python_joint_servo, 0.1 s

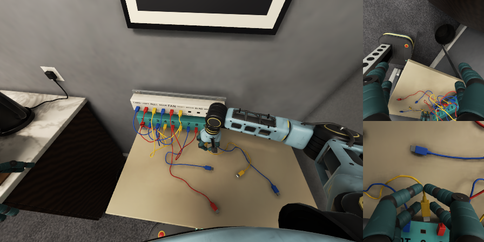R joints 55 50 -76 110 63 -85 -23, 424 -187 872, 3 -1 -100, 14 99 -1, 0, tips 19 -8 130, 19 8 129, -19 18 131, -19 -11 131. L joints 74 114 -79 120 109 -79 -167, 303 439 1021, 5 -26 -96, 99 16 1, 112, tips 19 66 131, 19 -66 131, -19 -66 131, -19 66 131. Torso joints 750. Base. Camera 128 -12 1445, 63 -11 -77, -17 -99 0
right.servo_j([0.960, 0.873, -1.323, 1.919, 1.102, -1.479, -0.407])
right.gripper.move(0.000)
right.move_thumb(0.019, -0.008, 0.130)
right.move_index(0.019, 0.008, 0.129)
right.move_middle(-0.019, 0.018, 0.131)
right.move_ring(-0.019, -0.011, 0.131)
left.servo_j([1.292, 1.997, -1.386, 2.088, 1.897, -1.382, -2.919])
left.gripper.move(0.112)
left.move_thumb(0.019, 0.066, 0.131)
left.move_index(0.019, -0.066, 0.131)
left.move_middle(-0.019, -0.066, 0.131)
left.move_ring(-0.019, 0.066, 0.131)
torso.move(0.750)
base.move(0.000, 0.000, 0.000)

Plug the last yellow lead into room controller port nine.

right.servo_j([0.960, 0.782, -1.310, 1.767, 1.076, -1.457, -0.328])
right.move_thumb(0.019, 0.001, 0.125)
right.move_index(0.019, -0.005, 0.121)
right.move_middle(-0.019, -0.001, 0.123)
right.move_ring(-0.019, 0.006, 0.121)
left.servo_j([1.292, 1.997, -1.386, 2.088, 1.898, -1.382, -2.919])
